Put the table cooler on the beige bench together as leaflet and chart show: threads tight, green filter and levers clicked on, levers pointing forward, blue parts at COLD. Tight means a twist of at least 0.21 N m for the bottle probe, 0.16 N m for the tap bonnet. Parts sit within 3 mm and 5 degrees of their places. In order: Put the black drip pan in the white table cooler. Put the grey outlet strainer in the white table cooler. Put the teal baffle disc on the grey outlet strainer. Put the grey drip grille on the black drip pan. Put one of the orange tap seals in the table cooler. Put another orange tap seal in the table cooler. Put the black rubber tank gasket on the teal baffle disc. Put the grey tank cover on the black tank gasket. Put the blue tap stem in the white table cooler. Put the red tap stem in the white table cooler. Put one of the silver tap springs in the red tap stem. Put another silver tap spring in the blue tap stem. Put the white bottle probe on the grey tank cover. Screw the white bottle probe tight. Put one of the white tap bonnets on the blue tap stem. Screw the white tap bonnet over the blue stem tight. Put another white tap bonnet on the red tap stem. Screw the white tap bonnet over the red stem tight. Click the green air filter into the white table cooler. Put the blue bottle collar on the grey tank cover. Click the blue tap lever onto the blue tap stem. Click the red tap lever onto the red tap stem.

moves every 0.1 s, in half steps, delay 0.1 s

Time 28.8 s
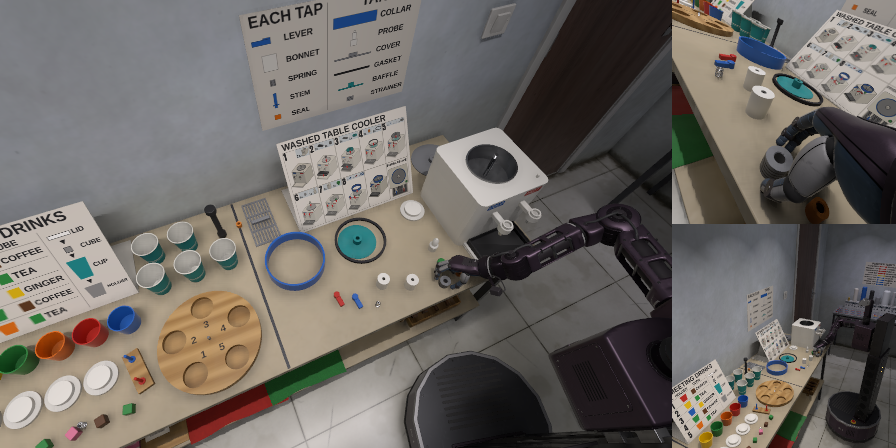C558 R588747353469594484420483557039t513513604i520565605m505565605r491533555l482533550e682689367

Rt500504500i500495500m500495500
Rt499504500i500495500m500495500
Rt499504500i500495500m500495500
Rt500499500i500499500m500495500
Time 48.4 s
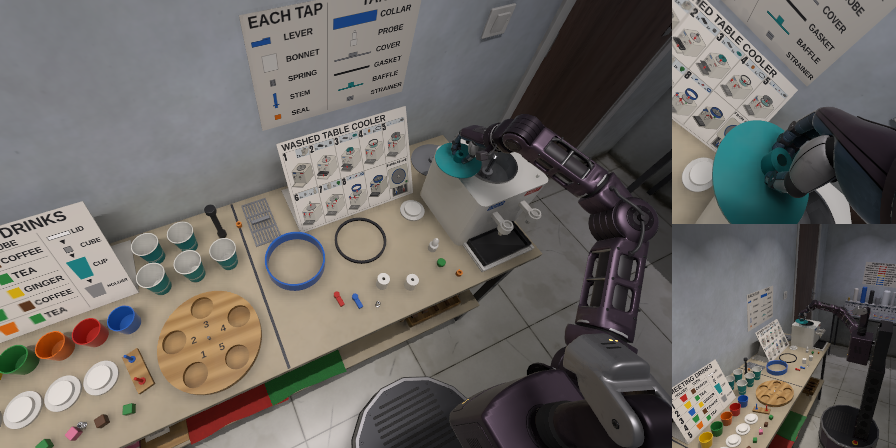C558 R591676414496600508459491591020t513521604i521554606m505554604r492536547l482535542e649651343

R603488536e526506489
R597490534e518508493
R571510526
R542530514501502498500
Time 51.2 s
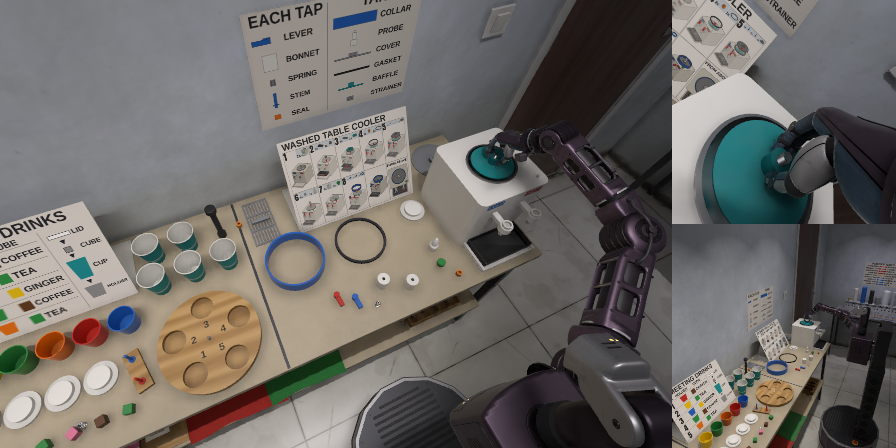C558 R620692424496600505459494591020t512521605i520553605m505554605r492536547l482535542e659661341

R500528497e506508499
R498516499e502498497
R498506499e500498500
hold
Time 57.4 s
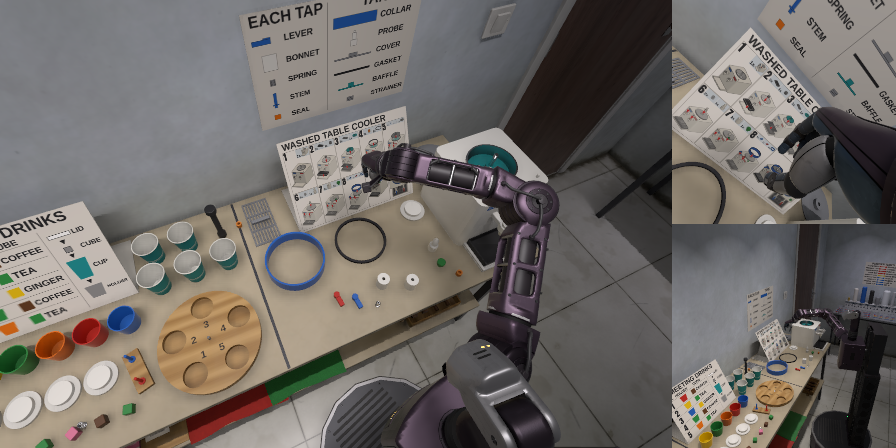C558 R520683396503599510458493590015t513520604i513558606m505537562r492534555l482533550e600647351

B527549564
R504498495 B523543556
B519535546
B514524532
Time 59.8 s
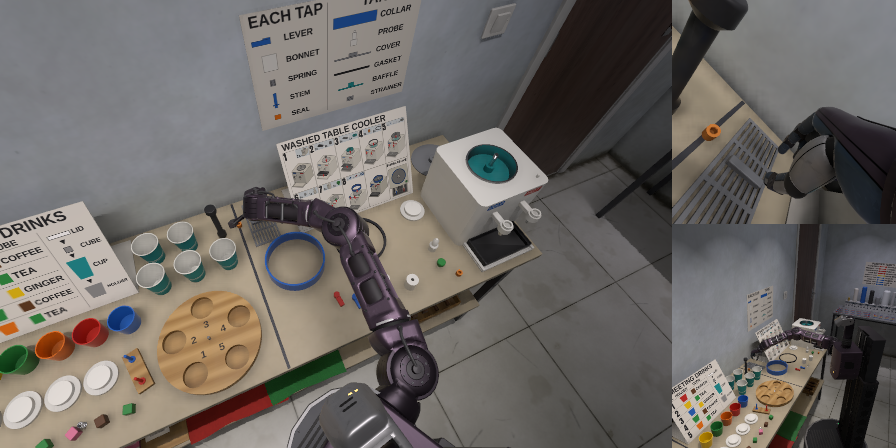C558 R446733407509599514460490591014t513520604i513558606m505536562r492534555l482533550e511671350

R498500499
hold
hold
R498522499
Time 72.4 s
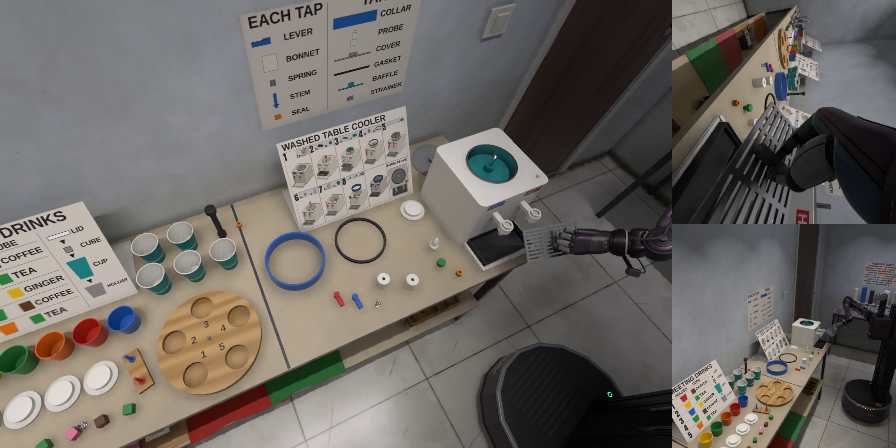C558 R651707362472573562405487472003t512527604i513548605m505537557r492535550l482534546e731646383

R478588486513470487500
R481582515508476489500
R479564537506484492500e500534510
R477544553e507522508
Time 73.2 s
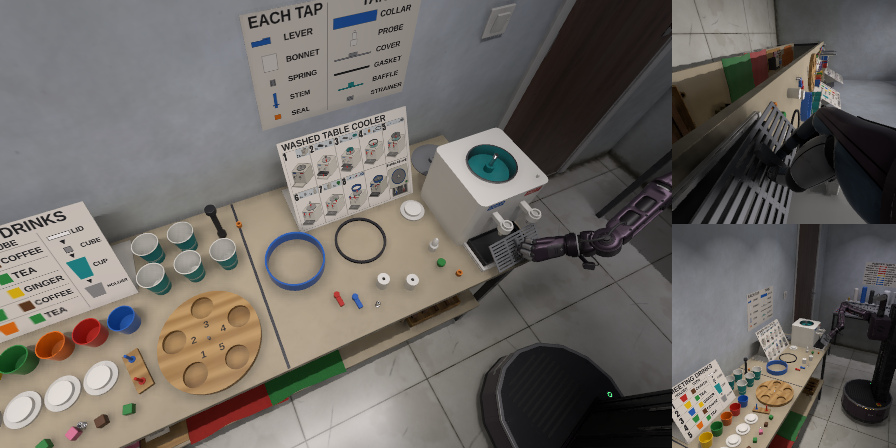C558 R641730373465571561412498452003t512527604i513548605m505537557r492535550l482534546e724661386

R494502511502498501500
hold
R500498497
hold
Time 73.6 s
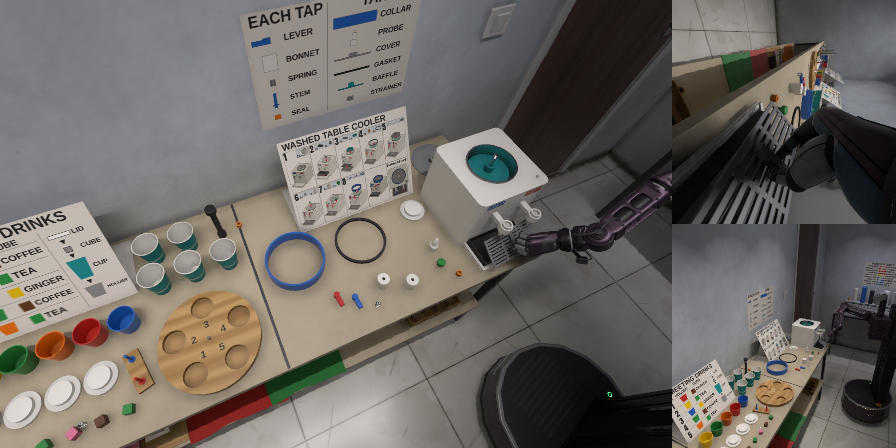C558 R640731376464570561412498452003t512527604i513548605m505537557r492535550l482534546e725662387

R495500506499504502500
R488502519496510509500
R482504527493514512500
R483506525493512512500
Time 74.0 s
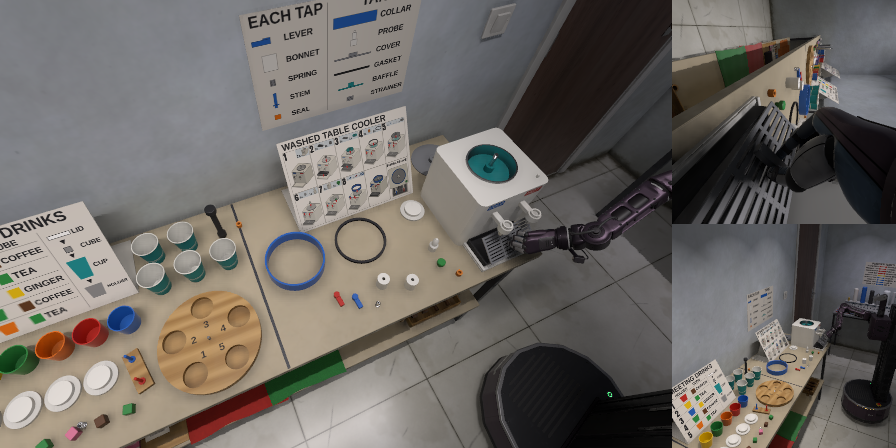C558 R638731379465570562411494456003t512527604i513548605m505537557r492535550l482534546e726664387

R488506519496508509500
hold
hold
hold
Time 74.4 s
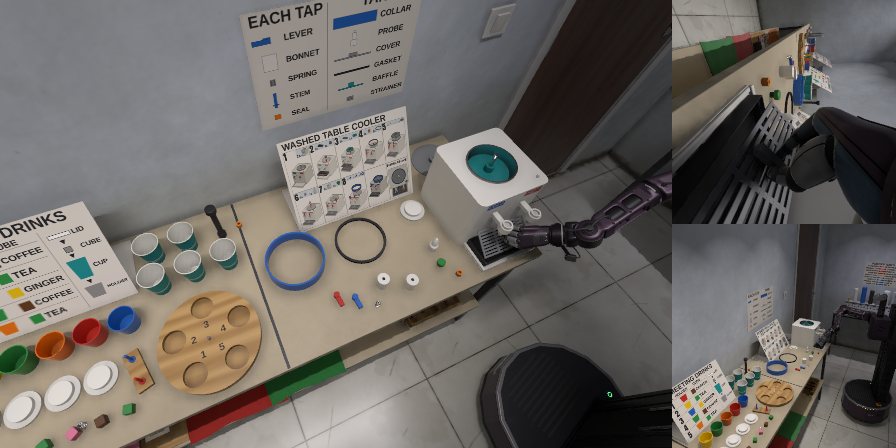C558 R636732383464570561409488460003t512527604i513548605m505537557r492535550l482534546e727670388

hold
hold
hold
R501498498
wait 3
R500504497499500502500
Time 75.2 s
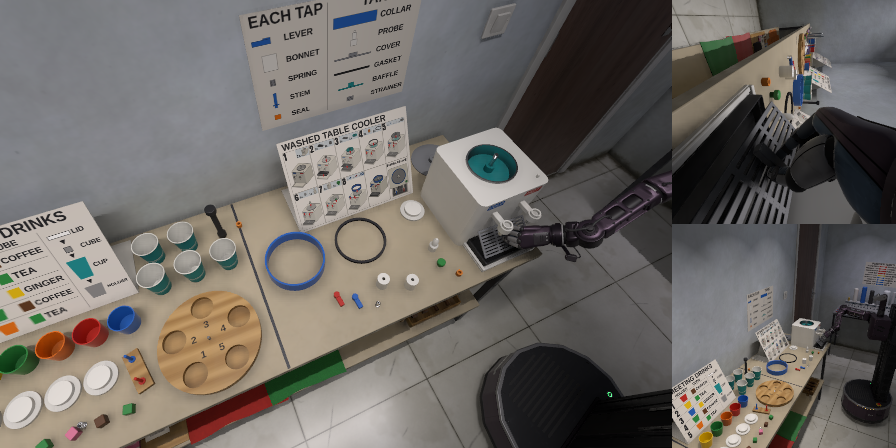C558 R637732383464570561409488460003t512527604i513548605m505537557r492535550l482534546e727670388

R500508497500498503500t502505499
R502508497
R504506498
R507506498
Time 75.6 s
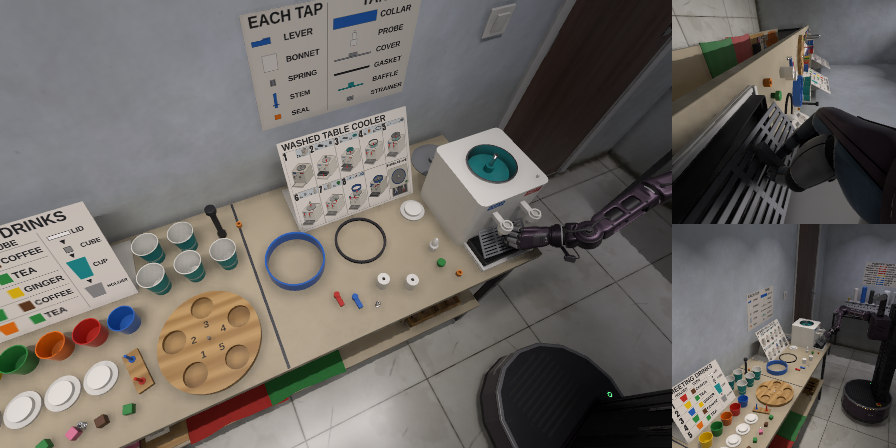C558 R637734383463570561410487459003t513527605i513548605m505537557r492535550l482534546e727672389

R507504498e506498502
R506502495e500494500
R504500491e500496500
R504502488500500497500
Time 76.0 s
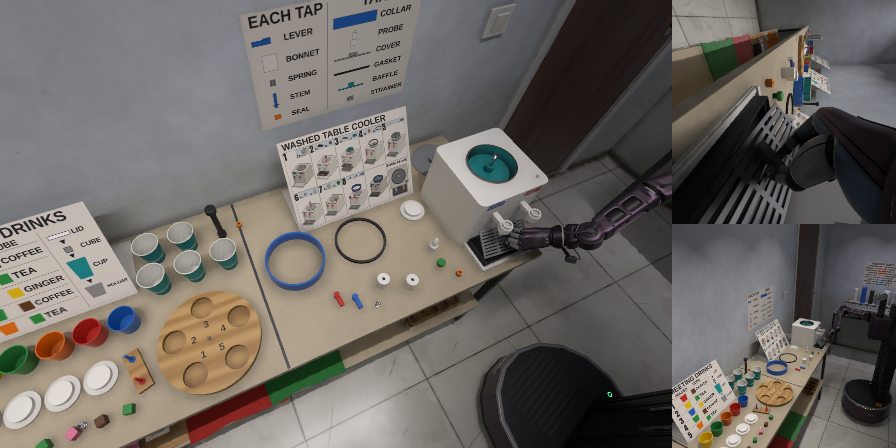C558 R638735382462570561410487459003t513528605i513549606m505537557r492535550l482534546e728672389

R502504491501500496500
R501506496502500494500t500504499
R498510499502500494500
R498512503t500503499
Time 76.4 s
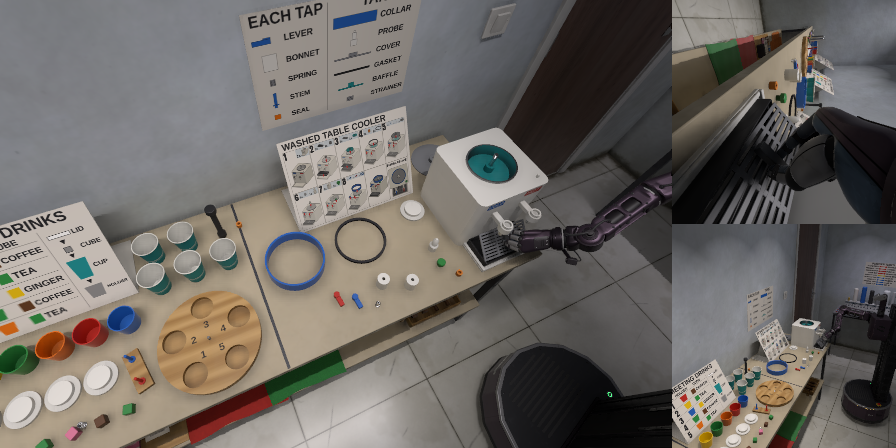C558 R638736381464570561409489459002t512529604i513550606m505537557r492535550l482534546e727671389

R496514505501500498500i501492498
R498516506
R498516506
R499516504l500500499
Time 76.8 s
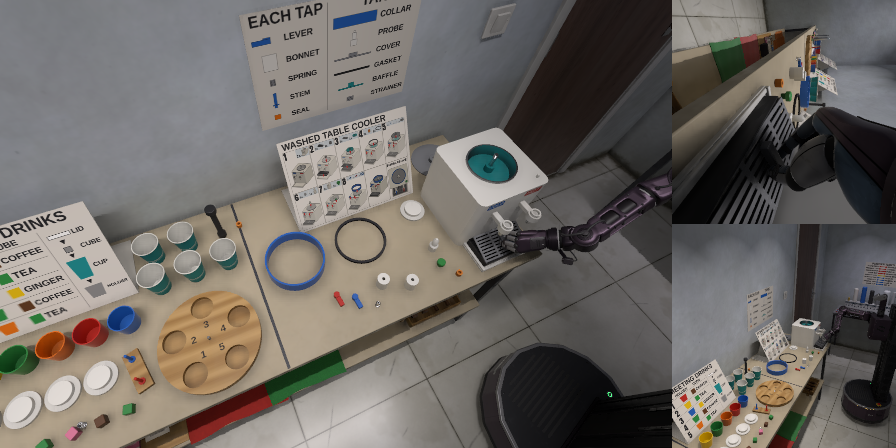C558 R637738383465570562409491459002t512529604i513550606m505537557r492535550l482534546e726672388

R500514503m500500499
R499512502
R499506502
R497504500t501504499
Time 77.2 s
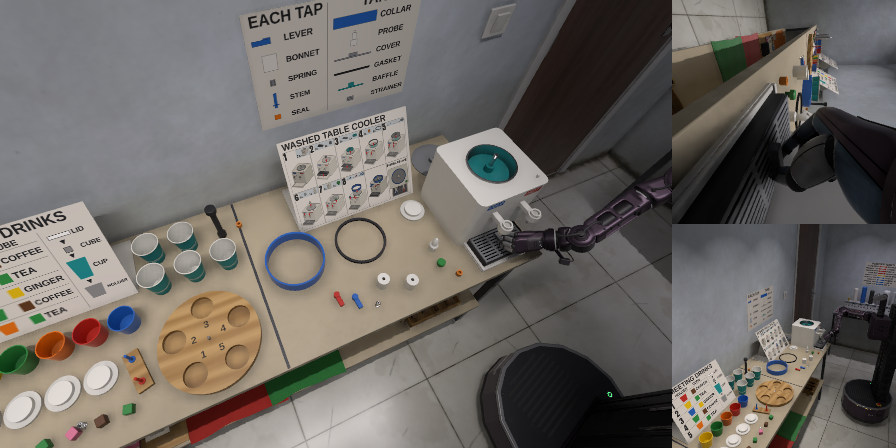C558 R637741383465570562409491459002t511529604i513549606m505537556r492535550l482534545e725675388

R496504502
hold
hold
hold
R497496500
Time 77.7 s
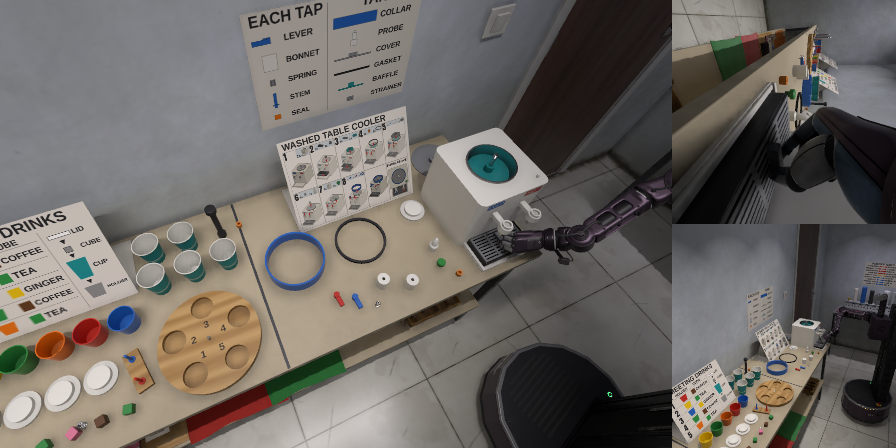C558 R637741384465570562409491459002t511528604i513549606m505537556r492535550l482534545e725675388

R497488500
R497482500
R498480499
R500486497
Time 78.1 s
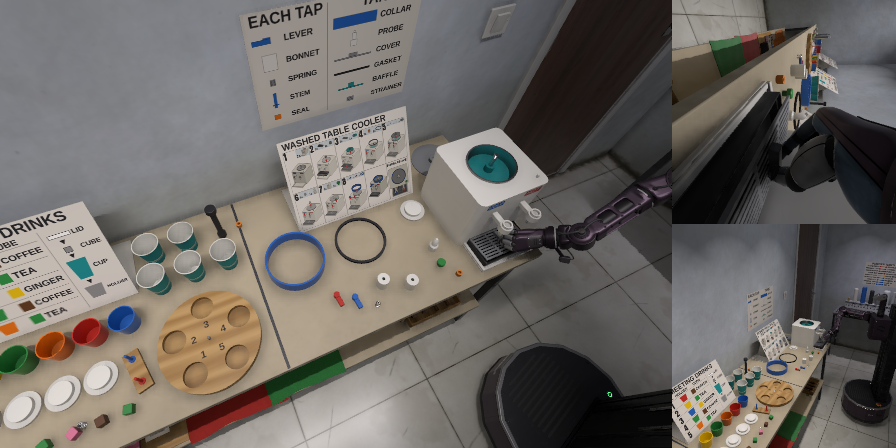C558 R636738384465571562409491459002t512528604i513548606m505537556r492535550l482534545e725673388

hold
hold
hold
R498496499508502503500
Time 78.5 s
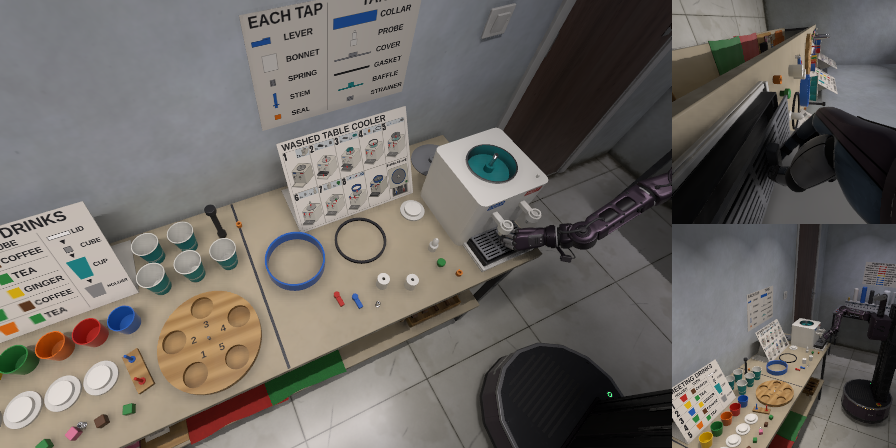C558 R636737384465571562409491459002t512528604i513548606m505537556r492535550l482534545e725672388

R497494498514502508500
R496496495516502509500
R498500496512502507500
R500500497508502503500e494504498
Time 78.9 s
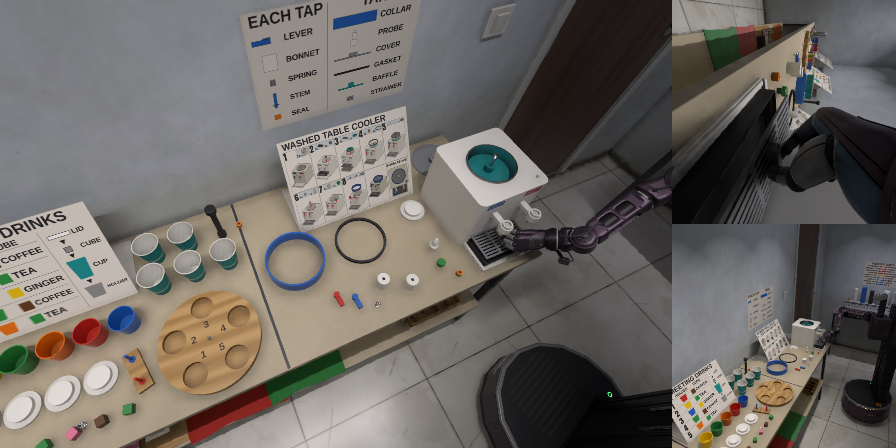C558 R636737384463564568409490460002t512528604i513548606m505537556r492535550l482534545e725675388

R500500497
R500500497502500501500
hold
hold
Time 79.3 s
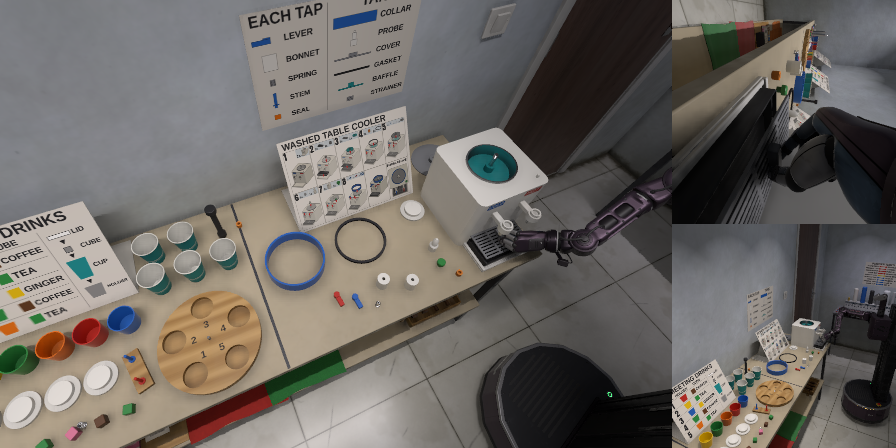C558 R636737384462561569409489460003t512528604i513548606m505537556r492535550l482534545e725675388

hold
R500504497506500502500
R501508496512500504500
R504508495512500504500
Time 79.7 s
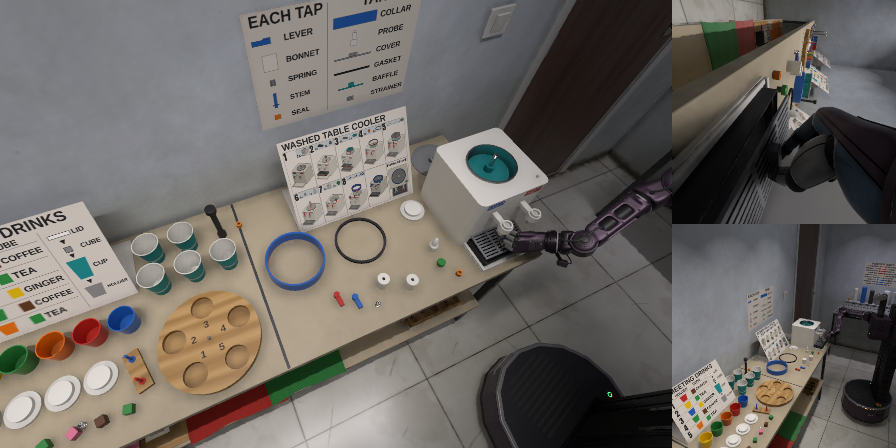C558 R636737384462559571409490460003t512528604i513548606m505537556r492535550l482534545e725676388

R505506496508500503500
R507506498
R506504499
R505504496
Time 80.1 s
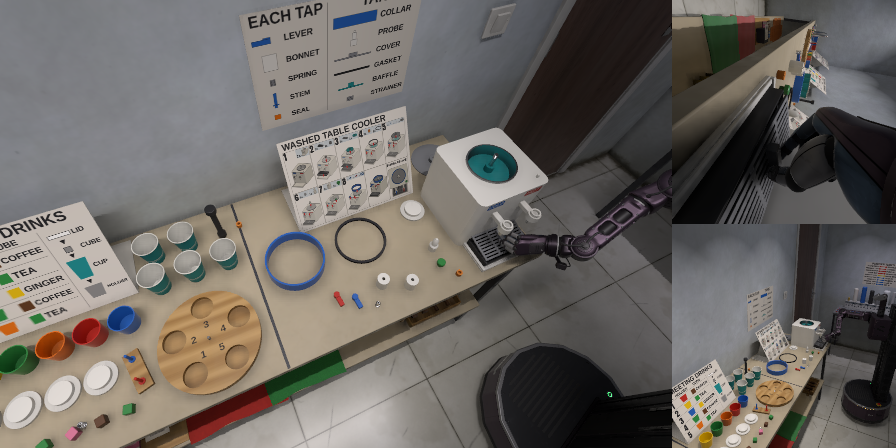C558 R637739384461556573409490459003t512528604i513548606m505537556r492535550l482534545e725679388

R505502494
R503502492502500497500
R500504493502500494500
R498506496500500493500
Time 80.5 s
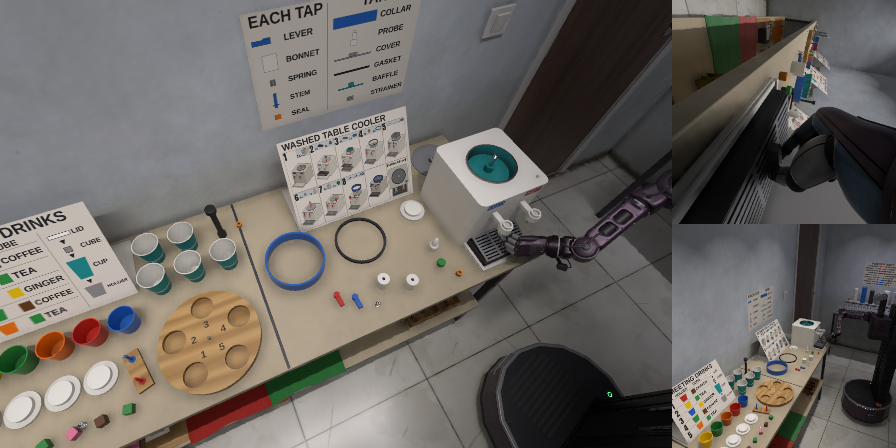C558 R637739383461555574409491459003t512528604i513548606m505537556r492535550l482534545e725680388

R497504498496500492500
R498504499490500493500
R498502499486500492500
R497502500486500495500
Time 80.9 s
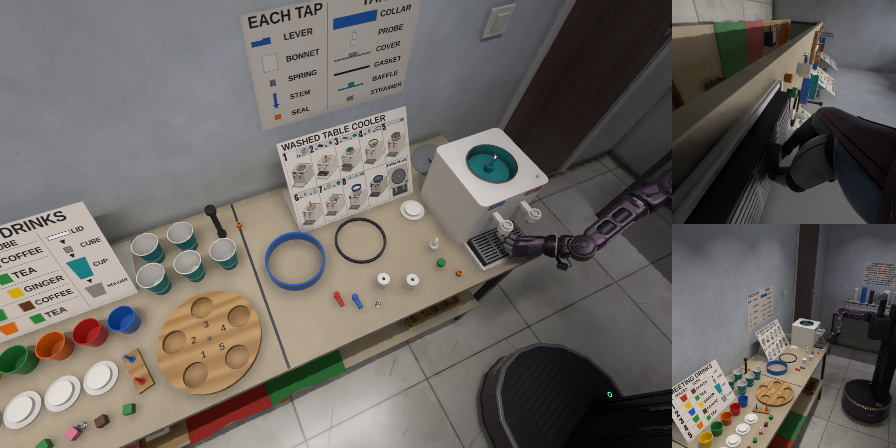C558 R637741383464561571409494459003t512528604i513548606m505537556r492535550l482534545e724678388

R496500499491498496500
R496500499
R496500499
hold
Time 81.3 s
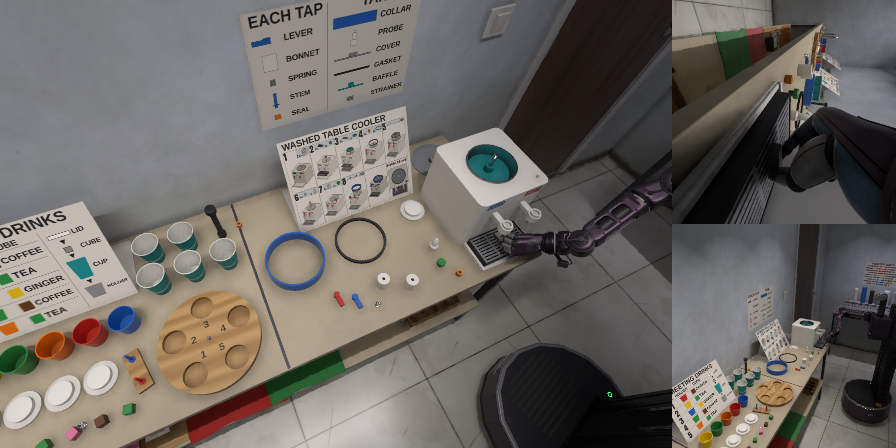C558 R637741383466565567409494459003t512527604i513548606m505537556r492535550l482534545e724676388

hold
Rt500502499i500497499
R498498499t500501500i500501500
R498496499t500498500i500502500
R498494499t500496500i499504500
Rt500493500i499509500m500500501r500500501l500500501
R501496498t501495500i500507500m500500502r500500502l500499502
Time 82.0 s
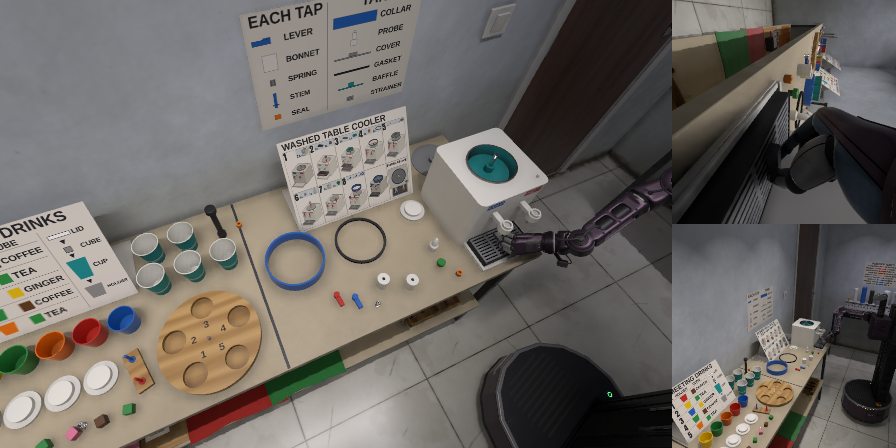C558 R636741384466565567409494459006t512525605i513550606m505537556r492535550l482534545e724676388

R501496498t501499500i500504500m500501503r499500503l500499503
Rm500500502l500499503
Rm500500502r500500502
Rm500500502r500500502
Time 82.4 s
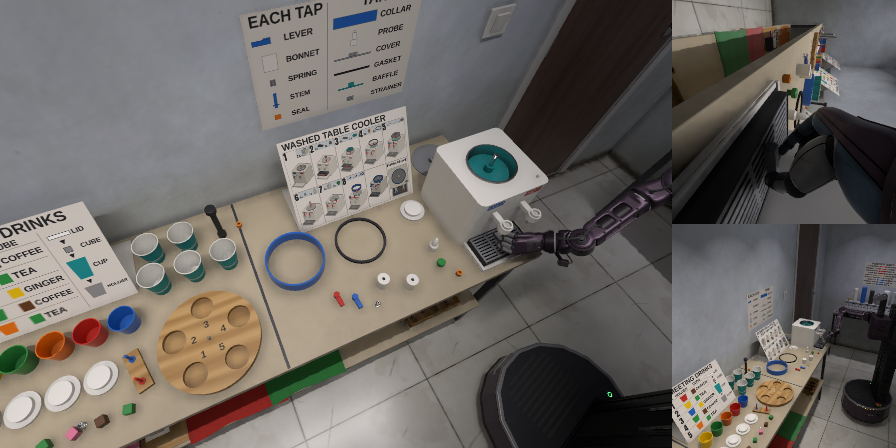C558 R637740384466565567409494459013t512521604i513557606m505538559r491534553l482533549e724675388

Rl501500501
R500492497t500495500i500505500
R501478496m500500501r500499501e498478499
R507466480e503468500
R519464452t500499500m500499501e501470498
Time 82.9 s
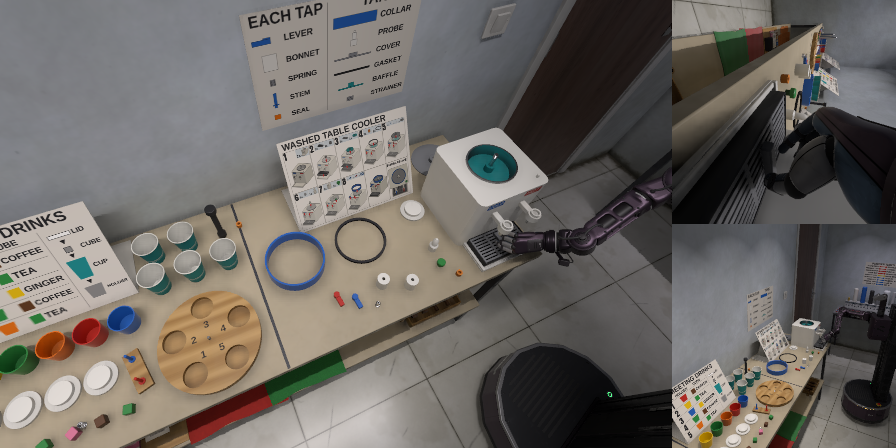C558 R637739384466565567409494459018t512518605i513560606m505538561r492534555l482533550e724674388

R529462432497502500500e498472496
R533456424494506501500
R524438443486514502500
R509410474475526503500
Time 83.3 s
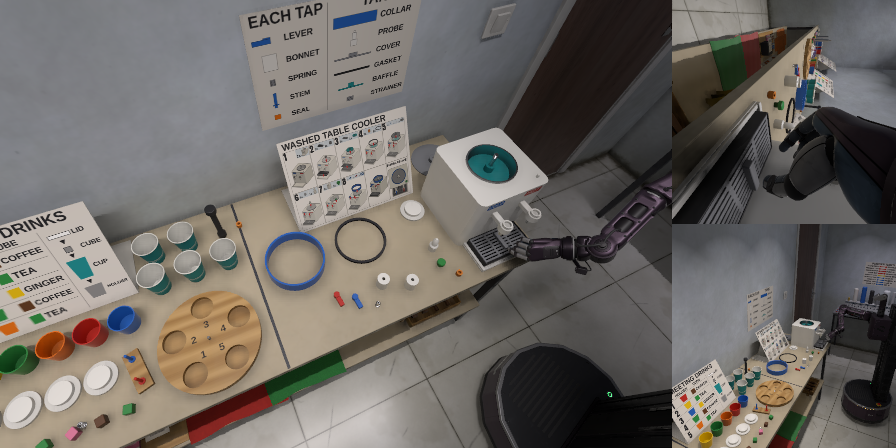C558 R642731372466567567408493461019t512517605i513562606m506537562r492533556l482533550e724667387

R498390503466536505500e516426489
R492384517464540505500e519420485
R491382521461542505500e522424481
R490382523461540505500e522432481
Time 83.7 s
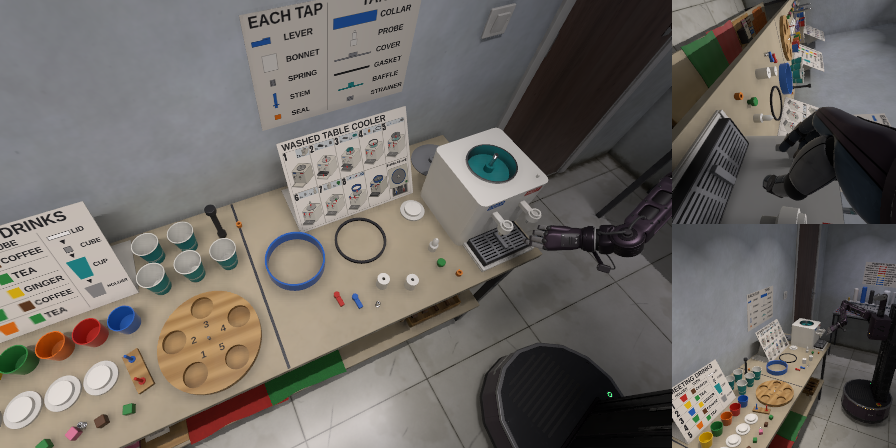C558 R643711371478579558403484484019t512517605i513562606m506537562r492533556l482533550e727654385

R492406517469532504500e517450485
R497452508e507474490
hold
R498500499500500500500
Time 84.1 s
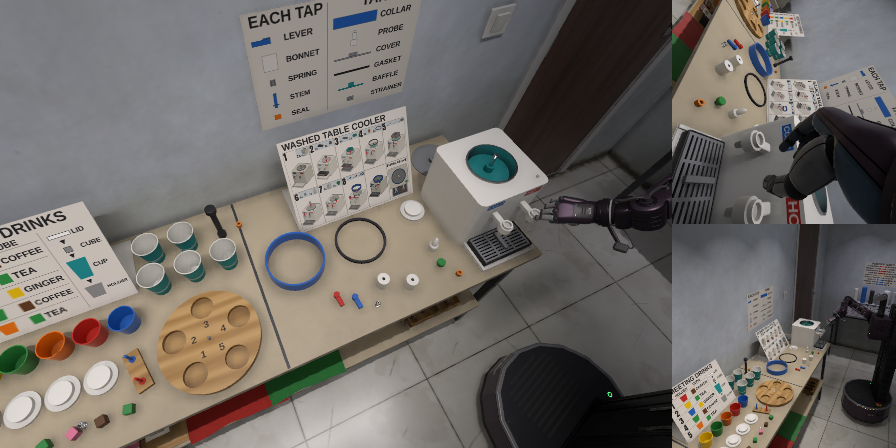C558 R642693374486589544402481509019t512517605i513562606m506537562r492533556l482533550e730644382

R500500497
hold
B500504497
B500512492
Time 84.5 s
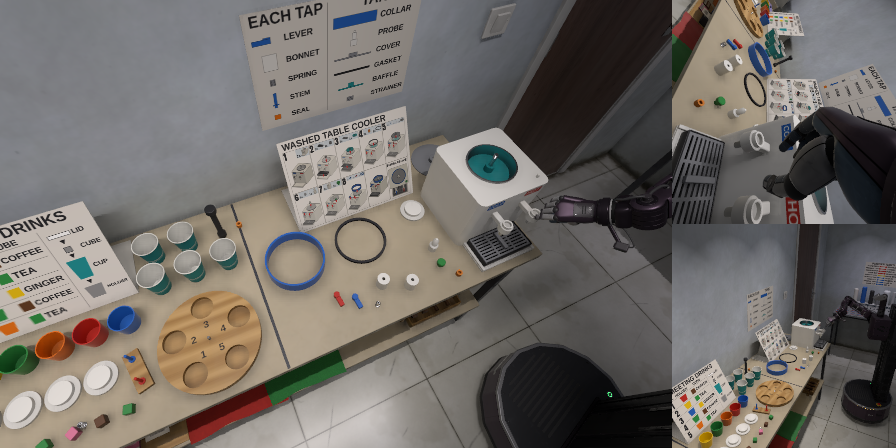C558 R642693374486589543402481509019t512517605i513562606m506537562r492533556l482533550e730644382

B500521486
B499530481
B499538476
B500545472
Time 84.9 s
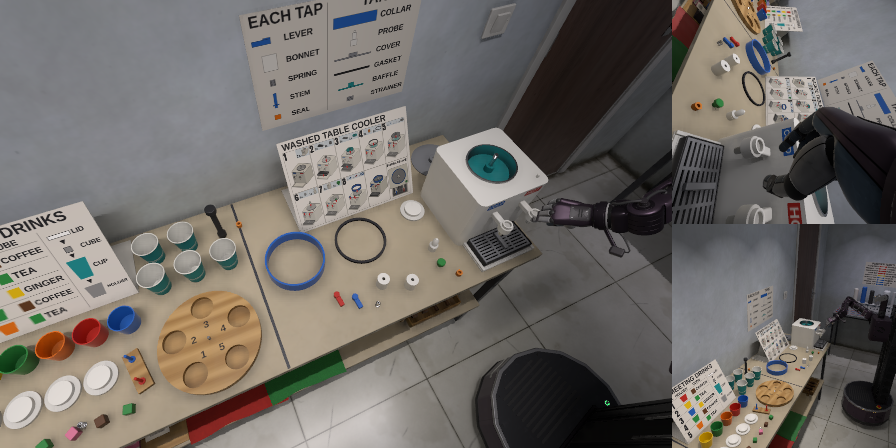C558 R639694371488589544403481514019t512517605i513562606m506537562r492533556l482533550e727644377

B500551468
B500557463
B500560461
B501564458
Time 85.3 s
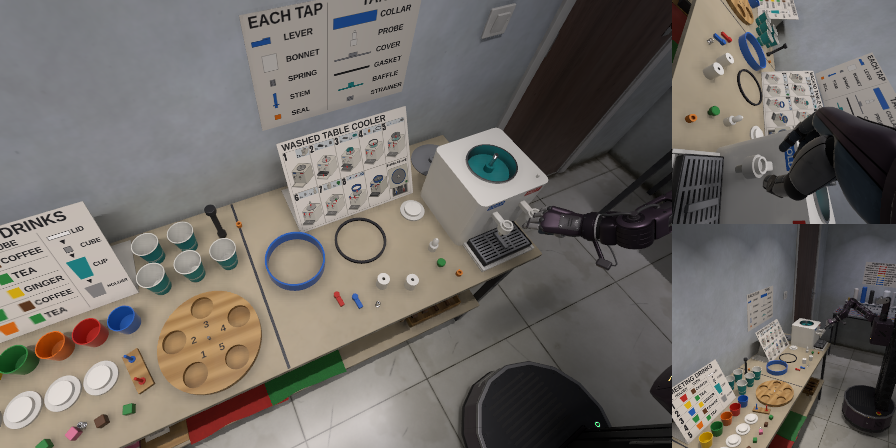C558 R631693365493589545405481524019t512517605i513562606m506537562r492533556l482533550e720644362

B501567457
B501568456
B501569456
B501568456
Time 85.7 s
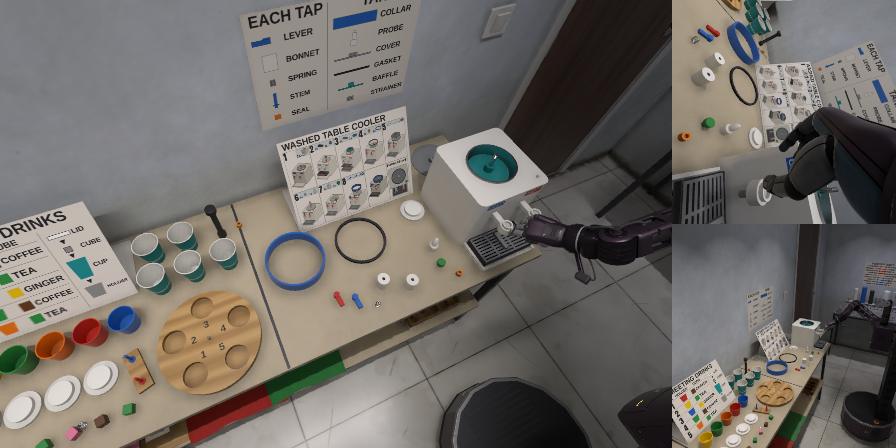C558 R620693360499589546409481536019t512517605i513562606m506537562r492533556l482533550e709644345

B500565458
B500562460
B500558462
B500554465
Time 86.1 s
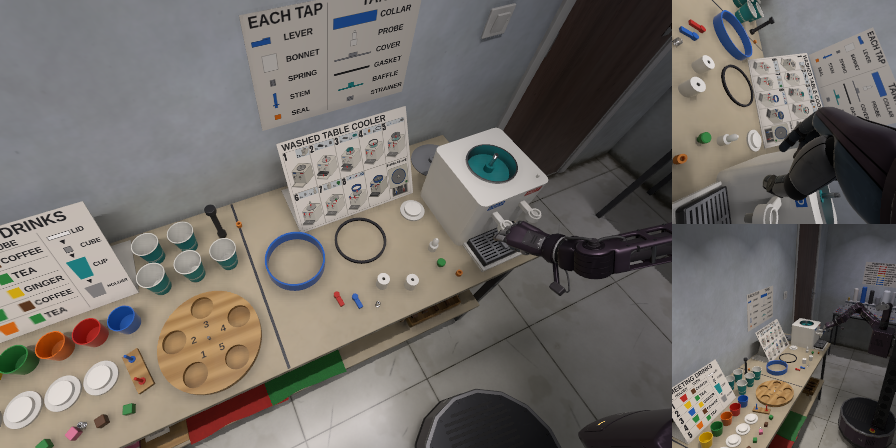C558 R611693356504589546413481546019t512517605i513562606m506537562r492533556l482533550e695644329

B500548470
B500541474
B500533478
B500525484
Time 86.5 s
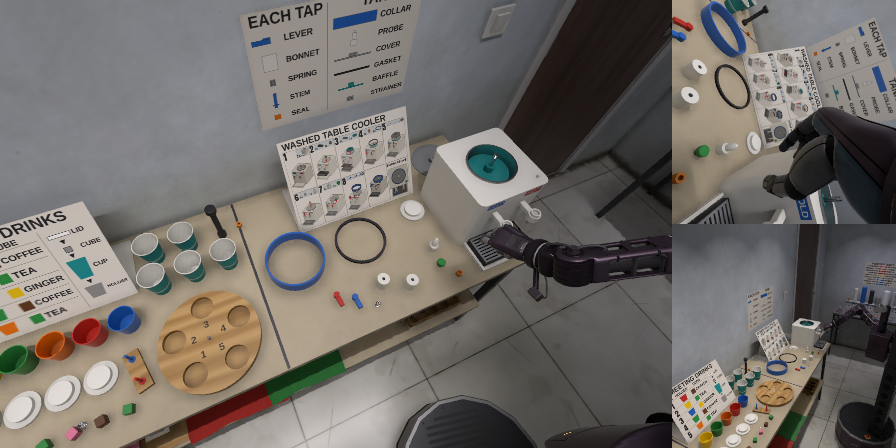C558 R601693353509589545419481555019t512517605i513562606m506537562r492533556l482533550e684644319

B500517489
B500507495
hold
hold
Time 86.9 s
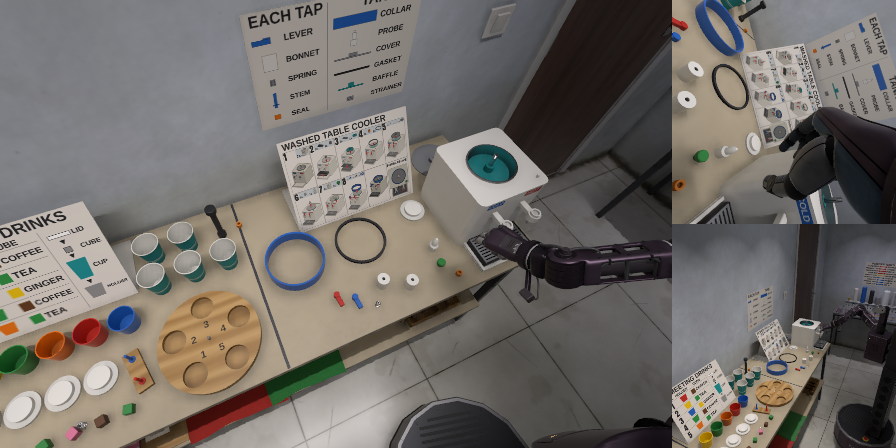C558 R599693353511589545420481557019t512517605i513562606m506537562r492533556l482533550e679644316

hold
hold
R498540509488516509500
R501580518477532520500
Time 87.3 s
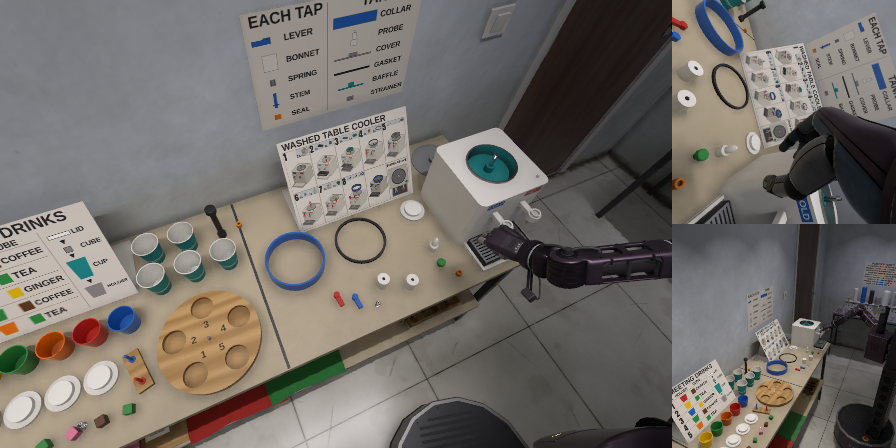C558 R599694353510589544421480558019t512517605i513562606m506537562r492533556l482533550e680644316

R503602525472542524500
R503604525472542524500e489570524
R505604524472542524500e490570520
R504600521473538522500e493570515
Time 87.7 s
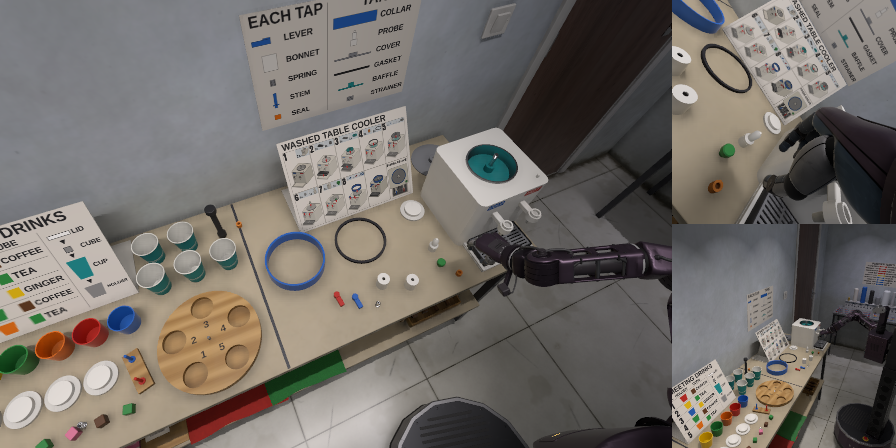C558 R600715358504597523444484581019t512517605i513562606m506537562r492533556l482533550e677657321

R503590515479528517500e494564511
R501576508489518512500
R499544502
R498516499
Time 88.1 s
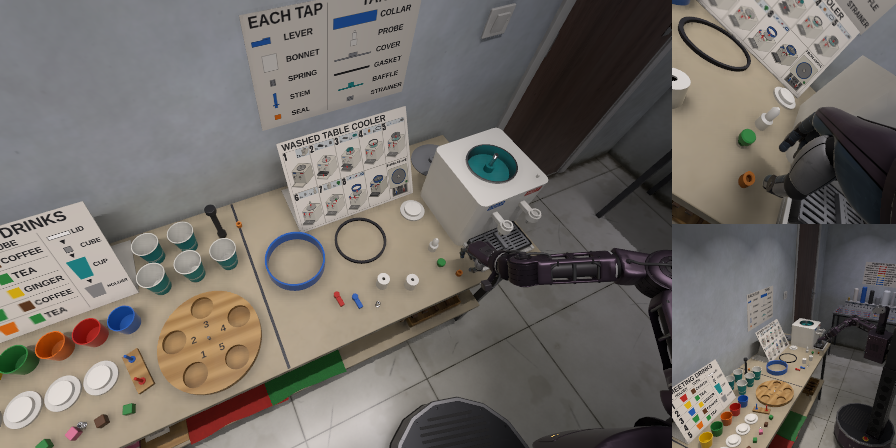C558 R601732361496599510462490592019t512517605i513562606m506537562r492533556l482533550e676670324

hold
hold
R500522497
R500546497498500499500
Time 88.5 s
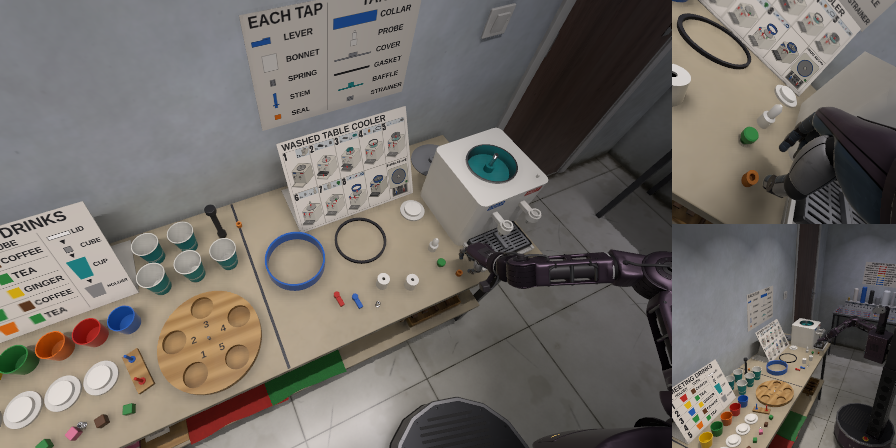C558 R601734361496599510462489592019t512517605i513562606m506537562r492533556l482533550e676672324

R498556499
R498552499
R497540498
R500526497
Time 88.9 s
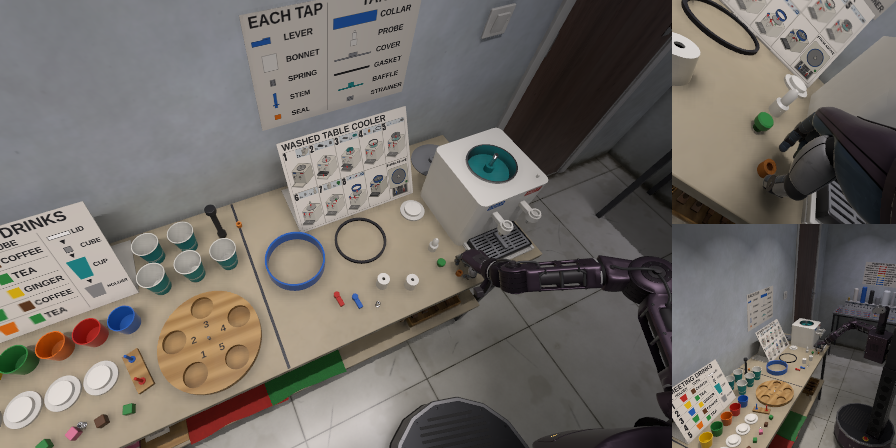C558 R601744361497600509462490592019t512517605i513562606m506537562r492533556l482533550e675679324

R500512497
Re497498500
hold
hold
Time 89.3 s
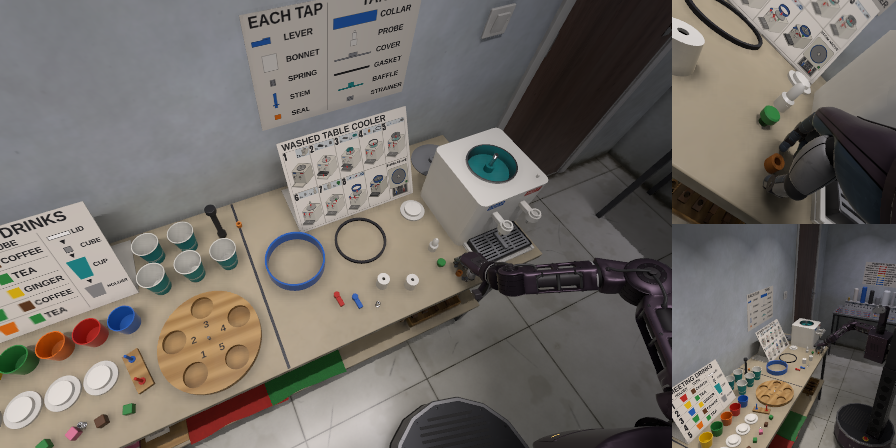C558 R601747361497600509462490592019t512517605i513562606m506537562r492533556l482533550e674681324

hold
Rt501506500i500493500
hold
Rt500505500i500493500
Rt499504500i500493500
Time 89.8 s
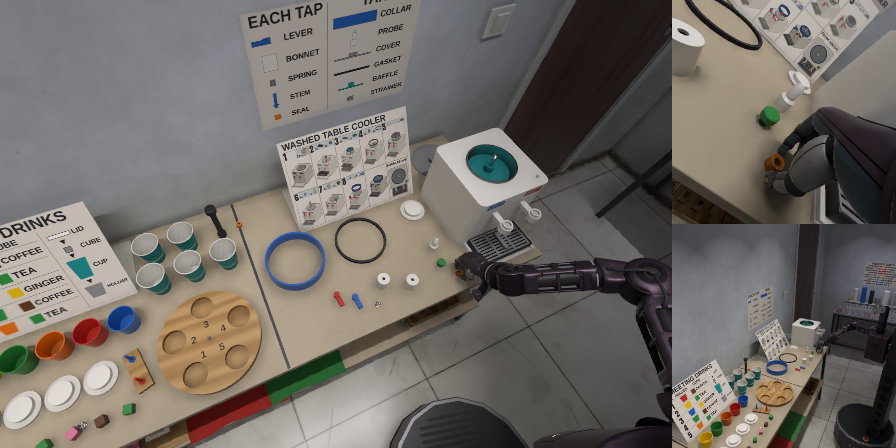C558 R601747361497600509462490592012t513522605i513556606m506537562r492533556l482533550e674681324

Rt499504500i500493500
Rt500504500i501492499
Rt501502500i501495499
Rt501507498i501492497m500500499r500500499l500500499
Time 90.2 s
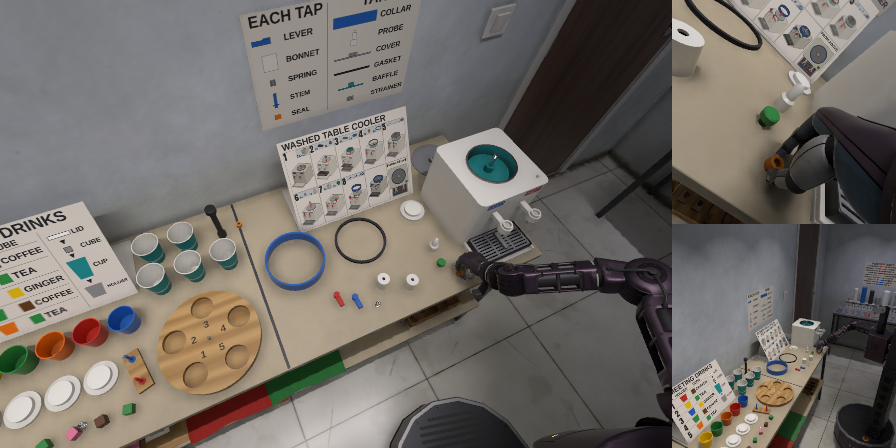C558 R601747361497600509462490592007t512524605i513550606m506537562r492533556l482533550e674681324

Rt501510497i501490496m500500497r500500497l500500498
hold
Rt501512497i502490497m500500497r500500497l501500498
Rt501511497m500500497l501500498
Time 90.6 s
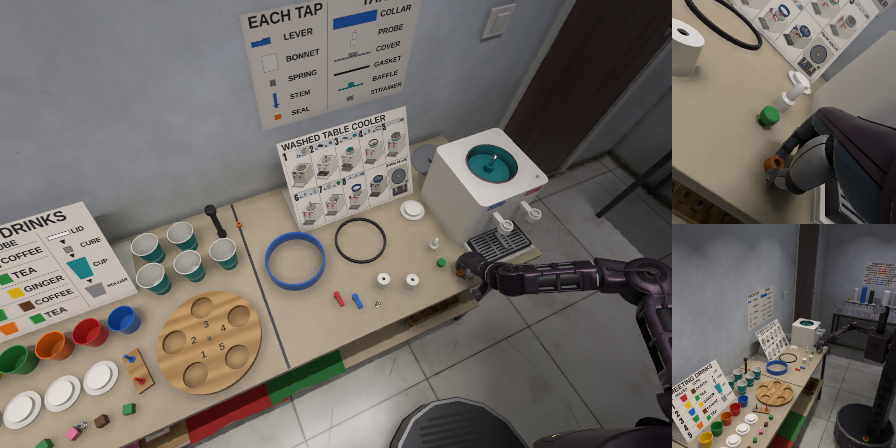C558 R601747361497600509462490592006t512524605i513549605m506537559r492533553l482533548e674681324

Rr500500498
Rm500500497r500500498l500500498
hold
R498496499m500500498r500500498l500500498
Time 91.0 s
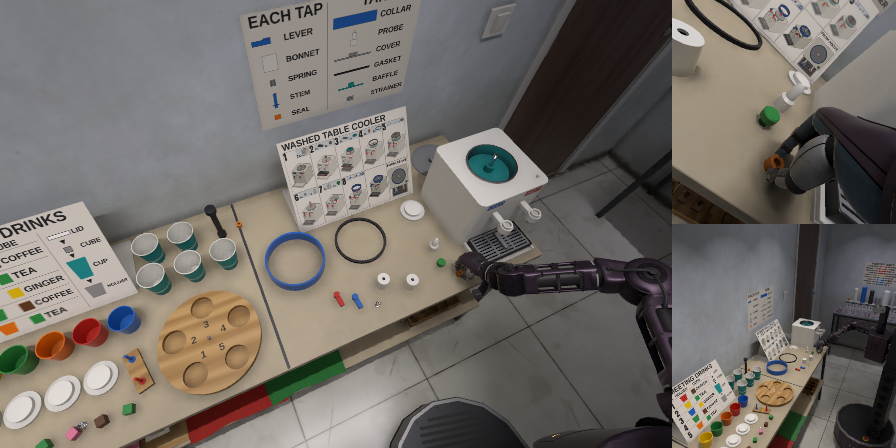C558 R601747361497600509462490592006t512525605i514549606m506537556r492533551l482533546e674681324

R498484499m500500498r500501498l500501498
R498468499
R497442498500498500500
R497416498500496500500e512442497
